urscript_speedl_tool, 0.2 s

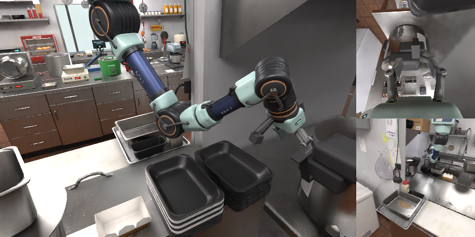R 309 320 471, 49 84 22, -41 0 91, 62. Base. Camera 1580, -2 45 89, 100 4 0

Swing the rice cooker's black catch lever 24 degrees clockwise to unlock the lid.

halt
